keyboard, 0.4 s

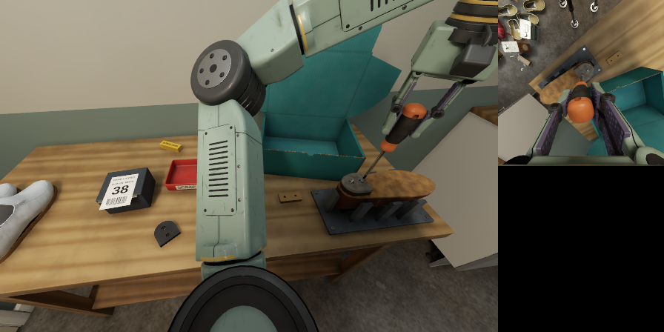R 291 187 289, 2 100 2, -85 1 52, 32. Base. Head -4 46. Camera 499, 0 72 69, 100 0 0

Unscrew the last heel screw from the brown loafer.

> f9 q21 x9
